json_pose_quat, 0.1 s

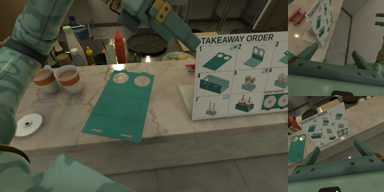R 344 -316 371, 74 18 -65, 26 -97 2, 110. L 381 76 328, 25 -75 -61, -77 -54 34, 110. Base. Head 23 49. Camera 109 31 457, 60 26 -75, 40 -92 0
{"right": {"position": [0.344, -0.316, 0.371], "rotation": [0.046, -0.899, -0.122, -0.418], "gripper": 0.110}, "left": {"position": [0.381, 0.076, 0.328], "rotation": [0.329, 0.826, -0.351, 0.293], "gripper": 0.110}, "base": [0.000, 0.000, 0.000], "head": [0.409, 0.854]}

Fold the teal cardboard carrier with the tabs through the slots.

{"base": [0.000, 0.000, -0.001], "head": [0.416, 0.856]}
